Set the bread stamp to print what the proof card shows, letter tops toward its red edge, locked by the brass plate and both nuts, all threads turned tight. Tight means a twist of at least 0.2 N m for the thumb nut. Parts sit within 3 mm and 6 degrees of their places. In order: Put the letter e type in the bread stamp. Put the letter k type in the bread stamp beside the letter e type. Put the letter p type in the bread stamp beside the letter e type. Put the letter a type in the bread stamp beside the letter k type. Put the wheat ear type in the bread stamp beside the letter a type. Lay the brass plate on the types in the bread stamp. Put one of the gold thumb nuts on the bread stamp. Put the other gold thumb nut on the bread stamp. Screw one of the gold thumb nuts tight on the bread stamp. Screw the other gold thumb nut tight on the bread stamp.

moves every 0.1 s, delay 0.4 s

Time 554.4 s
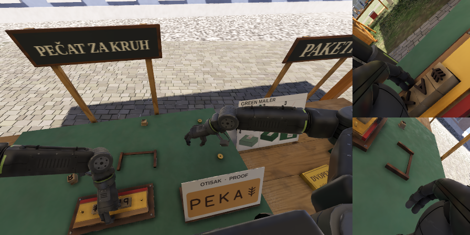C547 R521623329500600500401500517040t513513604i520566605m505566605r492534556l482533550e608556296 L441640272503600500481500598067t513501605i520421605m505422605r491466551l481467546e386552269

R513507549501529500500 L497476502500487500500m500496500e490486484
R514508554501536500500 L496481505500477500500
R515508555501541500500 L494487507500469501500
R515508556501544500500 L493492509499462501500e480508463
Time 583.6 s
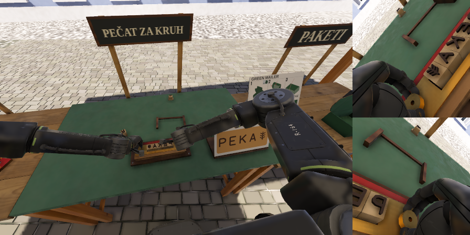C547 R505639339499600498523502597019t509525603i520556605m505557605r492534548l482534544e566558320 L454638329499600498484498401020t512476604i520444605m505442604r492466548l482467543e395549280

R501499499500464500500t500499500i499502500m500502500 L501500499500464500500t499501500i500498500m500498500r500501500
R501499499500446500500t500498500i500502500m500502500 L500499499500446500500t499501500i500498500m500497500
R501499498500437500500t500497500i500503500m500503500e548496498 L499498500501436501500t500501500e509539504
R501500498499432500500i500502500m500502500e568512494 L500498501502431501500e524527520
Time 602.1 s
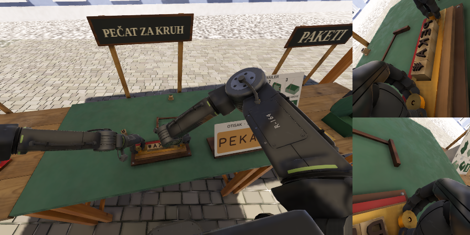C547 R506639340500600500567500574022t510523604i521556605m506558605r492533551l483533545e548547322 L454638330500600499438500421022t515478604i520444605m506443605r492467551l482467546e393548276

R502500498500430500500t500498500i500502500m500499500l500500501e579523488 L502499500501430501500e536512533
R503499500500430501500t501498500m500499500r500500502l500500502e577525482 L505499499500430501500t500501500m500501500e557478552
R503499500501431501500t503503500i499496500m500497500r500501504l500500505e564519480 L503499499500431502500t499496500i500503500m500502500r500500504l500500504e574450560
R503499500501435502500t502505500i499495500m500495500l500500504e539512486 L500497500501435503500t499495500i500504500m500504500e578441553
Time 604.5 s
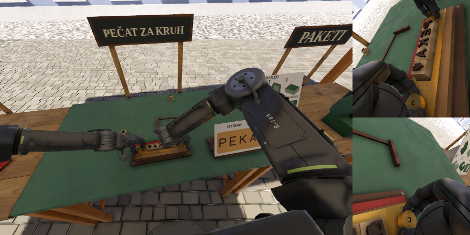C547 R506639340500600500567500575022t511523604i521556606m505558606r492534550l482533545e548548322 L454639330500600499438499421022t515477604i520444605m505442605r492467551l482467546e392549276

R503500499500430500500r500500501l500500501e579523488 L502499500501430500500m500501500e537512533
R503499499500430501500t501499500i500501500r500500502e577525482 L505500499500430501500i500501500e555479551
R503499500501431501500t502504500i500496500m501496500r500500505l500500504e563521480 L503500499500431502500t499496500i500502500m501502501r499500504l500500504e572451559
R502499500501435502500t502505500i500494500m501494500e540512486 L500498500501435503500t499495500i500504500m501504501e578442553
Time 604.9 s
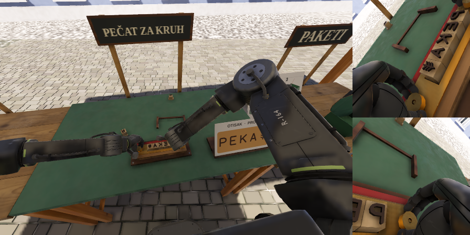C547 R505638340500600500523500597027t511521604i520559606m505561606r492534551l482533546e555542322 L454638330500600498483498402026t514479604i520441605m505440605r492467551l482467546e391561273

R502499500501444502500e520496492 L497497500501443503500i500499500m501500500e570454537
R500498500501463503500t500499500i500494500m500499500e506495497 L497497499501462503500t500496500
Rt500503499i499497499m500497499 Lt500495499i500501500m499503499e524487509
R498498499500495501500t500510497i499494498m500494497r500500498l501500499 L497498499500494501500t501488496i499506499m499507498r500499498l500500498
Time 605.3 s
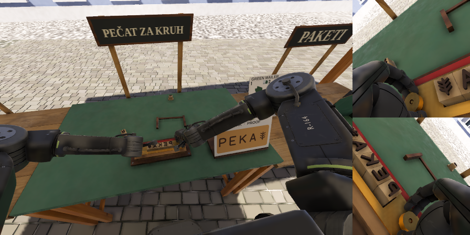C547 R505639339502600499447502585028t512520604i520560606m505560606r492534553l482533547e578549317 L455639330503600498558497419026t514479605i520441605m505440605r492467552l482467547e405559287

R499498499t501516495i498492497m500492496l501500498 L498499499t502482493i499510498m499510497r500500497
Rt501513497i499494498m500494498r500500497 Ll501500498
Rl501500498 Lt501484495i499507498m500506498r500500498l501499498
Rt500512497r500500498l500500498 Lt501483494m500507497r500500498
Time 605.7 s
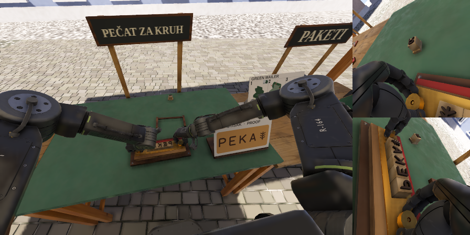C547 R505639339500600500413500549023t513521604i521556606m505557606r492534556l482533550e583548315 L454638330500600500590500457024t513477605i520441605m506440605r491467555l482467550e421547296

Rr500500498 Lt501484495m500507498r500500498l500500498
R499499498500511500500i499493498r500500498l500500498 L499499498500511500500t500488497i500504499m500504499r500500498l500500498
R499499497500527500500 L499499498500527500500r500500498
R499499497500546500500r500500498l500501498 L498499498500546500500r500499498l500500498e480484491
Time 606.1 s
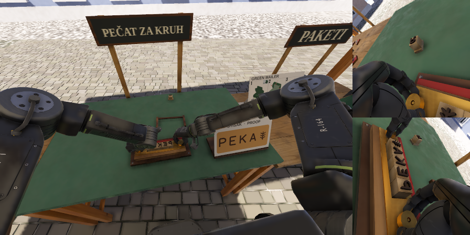C547 R505638340500600500412500548020t513523604i520556605m506556605r492534553l483533547e583548315 L454638330500600500591500458020t513476604i520444605m505443605r491466552l482466547e422546296

R499499498501559500500t502512497m499492497r500500498 L499499498500559499500t500486496i499505499m500505499r500499498l500499498e465489484
R499499499501567500500t504514496i499493498m499491497r500500498l500501498 L499499498499566499500t500484495i499505499m500506498e448503474
R499499499501569500500t504515495i498491497m499490496r500501498e464526511 L499499498499569499500t500482494i499506499m500507498r500499499e434518463
R497500497500570500500t503516495e442497522 L498499498500570500500i499506498m500507497r500499499e433525456
R498500497500570499500l500501499e417460528 L498499498501570499500t500481494i499507498m500508497e442523456
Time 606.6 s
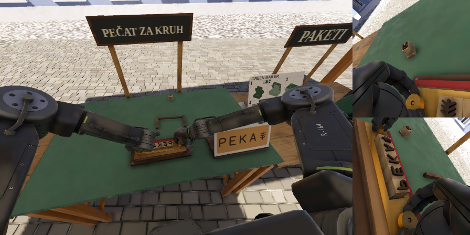C547 R505639339501600499426501567020t511524604i520555605m506557606r492534550l482533545e586556313 L454638330500600500578500438020t513476605i520444605m505443605r492466549l482466545e419544295

R499499498501567499500i499491498r499501499e407442525 L498499499502567499500i499507498r500499499e460513465
R501498499502562498500t504514496m500490497 L498499499501562498500t500482494
R502498499502548498500t502506499i499495499m500495499e436465503 L499498500502548498500t500491498i499503499m500504499e494492494
R501498499501529498500t500499500i499500500m500499500r501499501l500499500 L500498501502529499500t500501500i499500500m500500501r500501500
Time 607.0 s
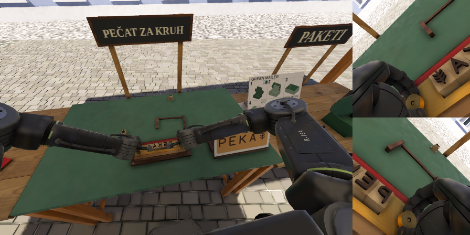C547 R505639340499600498494502600019t512524604i520555605m505556605r492534548l482534543e577565316 L454639330500600498513498401019t513476604i520445605m505443605r492465548l482465543e402547285

R501498499500502499500t499499500i499501500m500501500e480491499 L501499500501502499500i500499500m500499500e489520489
R501498499500476499500t499499500i500501500m500502500e504488499 L501499500500476500500t499501500i500499500m500498500e487537484
R501499499500454500500t500498500i500502500m500502500 L500499499500454500500t499501500i500498500m500497500e491547486
R501499498499441500500t500498500m500502500e538489499 L499499499501440500500t499502500i500497500m500496500
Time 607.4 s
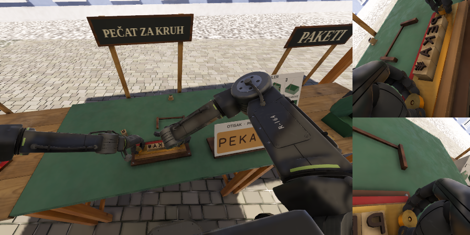C547 R506639340499600500560501580020t512525604i521556606m504557605r491535547l482535543e551549322 L454639330499600498445498416020t514476605i520445605m505443605r492464547l482465543e394548278

R501500498499434500500t500498499i500502499e559504496 L500498500502433500500i500497500e516533511
R502500498499431500500t500498500l500500501e575518491 L502498500502430500500m500499500e530522526
R503500499500430501500r500500501e580525485 L504499500501429500500m500502500e544498542
R503499499501429501500t501499501i500501501m501499500r499500505l501498503e572523480 L504500499500430501500t500499499m501500500r500500505l500501503e565463557
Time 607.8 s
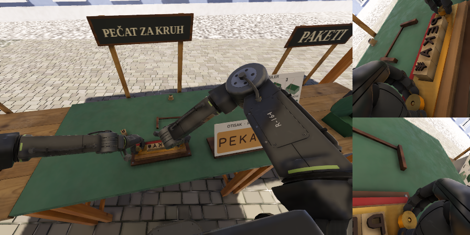C547 R505639340500600500549500587024t511522604i520558606m504559606r493534548l482534543e549544321 L454639330500600498457498410024t514478605i520443605m505441605r492465547l482465543e390556273

R503499500501432502500t501504501i500497501m501494500r499500507l501499507e553513482 L501499499500433502500t500494499i500504500m501504500r500501508l501502507e576444558
R502499499501437502500e530507489 L498497500501437503500m500499500e576445546
R501498500501454502500t501505500i500494500m500494500l500500504 L497497500501452503500t499496500e558465528
R499498500501474502500t501505500i500493500m500500499e504498498 Lt500502500i499500500m499500500
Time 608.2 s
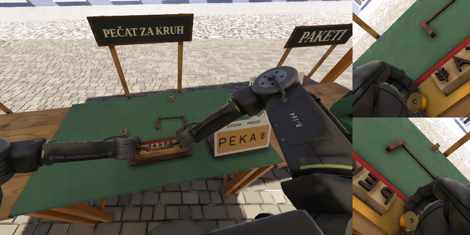C547 R505639339501600498475502597028t511520604i520560605m504561606r493534548l482534543e569547320 L454639330502600499532498405028t513480605i520440605m505439605r492465547l482465543e397564279

R498499499500500501500t500503499i500498499m500498499 L498498499500500501500t501495498i499503499m500504499
R498499498500525500500t500510497i499496498m500495497r500500499l500500499 L498498498500525500500t502488496i499506498m500507498r500500498l500500498e494487497
R499500498500545500500t501516495i499495498m500492498r500500497l500500498 L498499499500545500500t502483495i499508498m500508498
R500499499501559501500t503517495i499494498m500492497l501500498e496542498 L499499499500558500500t500484495r500500497e468488486
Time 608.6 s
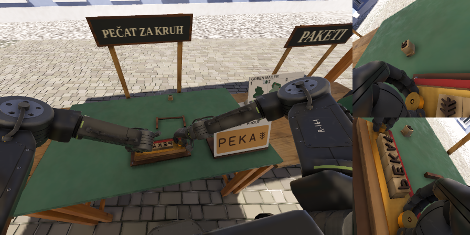C547 R505639339501600500417501556022t512523605i520557606m505557606r492534555l482533550e582549315 L453639330501600500586499449024t513477604i520442605m505439605r492466555l482467550e418549295

R500499500501567501500t504517495i499493498m500491497l501500498e479534505 L499499498500566500500l501500498e448504474
R499499499501570500500t503518494i498492498m500489496r500500498l501501498e461521513 L499499498500569500500t499484495r500500498e436517462
R498499498500571500500r500500498e441496522 L498499498500570500500r500500498l501500498e434525456
R498500498500570499500r500500498l500500498e418463527 L498499499501570500500r500500498l500500498e444522455
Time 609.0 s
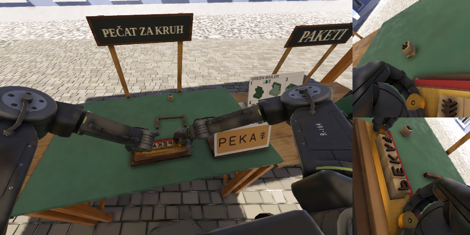C547 R505639339501600499426501567020t511523604i520555605m505557605r492534554l482533549e586556313 L454639330501600500578500437021t514476604i520444605m505443604r492466554l482467549e419544295

R500499499501567499500r500500498l500500498e409447522 L498499499501568499500e460512466
R501498500502562498500t504515495m499490497 L498499499501563499500t499485495r500500498
R502498500502548498500t502507498i499496499m500495499e437468503 L499498500502548498500t499493498i500503499m500503499r500500499e493492493
R502498499501530498500t499500500i499500500m500499500r500500501l500500501 L500498501502529498500t500501500i499500500m500501500r500500501l500500501e497495497
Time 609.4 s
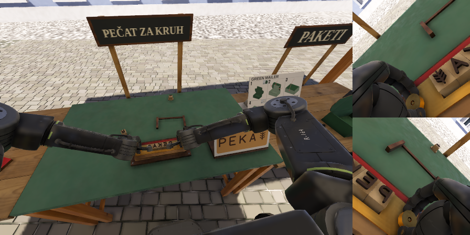C547 R505639339500600498493502600019t512525604i520556605m506557605r492534552l483533547e577564316 L454639330500600498514498401020t514475604i519444605m505443604r492466551l483467547e402547285

R502498499500503499500t499499500i500501500m500501500 L501499501501502499500i500499500m500499500
R501498499500477499500t499499500i500502500m500502500 L501499500500476500500t499501500i500498500m500498500
R501499499500454500500t500498500i500502500m500502500e517483499 L501499499500454500500t499501500i500498500m500497500
R501499499500440500500t500497500i500503500m500504500e534489498 L500499499501440500500i500498500m500498500
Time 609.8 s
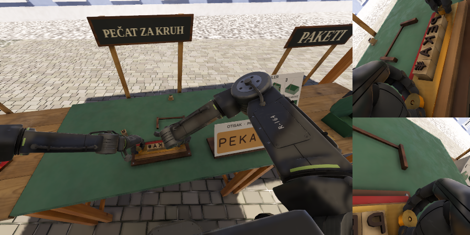C547 R506639340499600500560501580020t512525604i520556605m505558605r492534550l482533545e551549322 L454639329499600499445498416020t514475604i520444605m505442604r492467549l482467545e394548278

R501500498500433500500m500503500e558503496 L500498500501433500500i500499500m500501500e516535511
R502500498499431501500m500500499e575518491 L501498500501430500500t500501500m500501500e530522526
R502499499500430501500t500498500m500498500r500500502l500500501e580525485 L503499500501429501500i500501500e546497543
R503499500500430501500t501500500i500498500m500499500r500500505l500499504e572523481 L504500499500430501500t499501501i500499501m501499501r500500502l500500502e565462557
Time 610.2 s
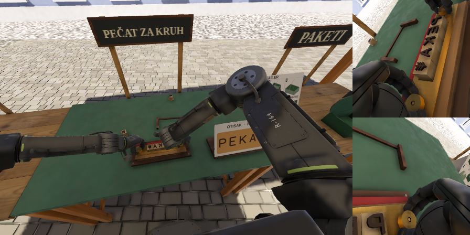C547 R505639340500600500549500587025t511522604i520559606m505560606r492534551l482533546e549545322 L454640329500600498456498410024t514478604i520442605m505441605r492467551l482467546e390557273

R503499500501433501500t501505500i500494500m500495500e553514482 L501499500501433502500t499496501i500503501m501503501r500500505l500500504e576444558
R502499500501438502500t501505500m500495500e531507488 L498497500501438503500t499496500i500499500m501499500e576445546
R501499500501453502500i500494500m500495500 L497497500501452503500t499494500e558464528
Rt501500500i500498500m500499500e505495498 Lt500494500
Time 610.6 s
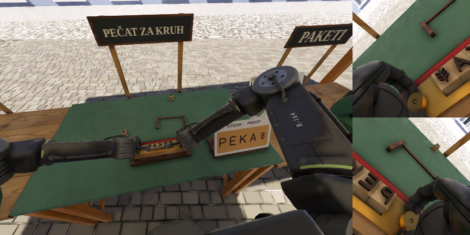C547 R505639339501600498475502597029t511520604i520561606m506561605r492534551l482533546e570547320 L454639330502600498532498405026t514479604i520441605m505441605r492467551l482467546e397564279

R498499499500500501500t500506498i499496498m500496498r500500499 L498498499500499501500t500494498i500505499m499503499
R498499499500525501500t501514496i499493498m500494497r500500497l501500498 L498499499500524501500t501488496i500509499m499507499r500500498l500500498
R499500499500546500500t501519494i499491497m500492497e509541493 L498500499500545501500t502483494i499511498m499509498e484484492
R500499499501559500500i499493498 L499499499499559500500t501481493m500508498r500500497l501500498e468488485
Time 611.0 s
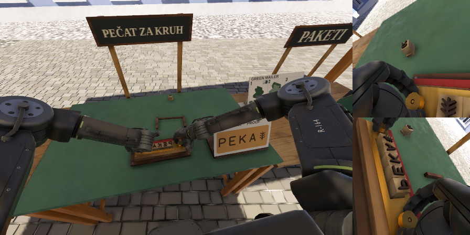C547 R505639339502600500417501556022t512523605i520557606m505558606r492534556l482532550e582549315 L453639330501600500586499449024t513476605i520440605m506440605r492467556l482467550e418549295

R500499500501567500500i498492498r500500498l501500498e478532506 L499500498499567500500l501500498e448503474
R499499500501570500500m499491497r500500498e462521513 L498499498499570499500r500500498e434518462
R498499499501570500500t503516495r500500498l500500498e443498521 L498499498500570499500r500500498l500500498e433525455
R498499498501570500500r500500498l500500498e419464526 L498499499501570499500r500500498l500500498e443522456
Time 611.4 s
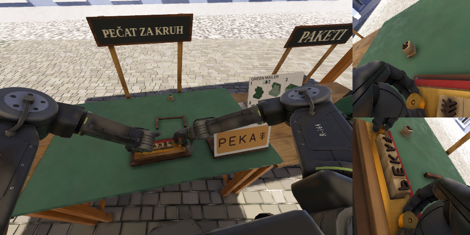C547 R505639339501600499426501567020t511524604i520555605m506557605r492534553l482532549e586556313 L454639330500600501578500438020t513476605i520444605m505442605r492467554l482467549e419545295

R500499499501567499500e410447523 L498499499502567499500e461512466
R502499499501563498500t504515496r500500498 L498499499502563499500t500483494i499507498m500506498r500500498
R502498499501549498500t502507499i499496499m500495499r500500499e436466503 L499499500502548499500t500492498i500503499m500503499r500500499e494492494
R502498499501530498500t500499500i500499500m500499500r500500501l500500501 L500498501501529499500t499500500i499500500m500500501r500500501l500500501e497495497
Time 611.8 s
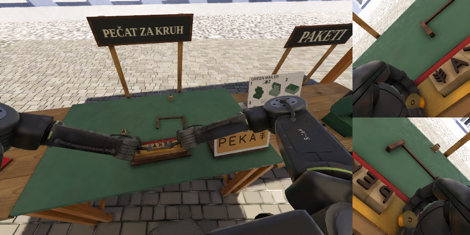C547 R505639340500600498493502600019t511525604i520555605m505558605r492534551l483532547e576564317 L454639330500600498514498401019t513475604i520444605m505442605r492467552l483467547e402547285

R502498499501503499500t499499500i499500500m500501500 L502499501501502499500t499501500i500499500m500499500
R502499499501476499500t499498500i500501500m500502500 L501499500500477500500t499501500i500498500m500498500
R502499499501454500500t499498500i499502500m500502500e517484499 L501499499500455500500t499501500i500498500m500497500
R501499499500440500500t499497500i500502500m500503500e536489499 L500499500501440500500t500501500i500497500m500497500
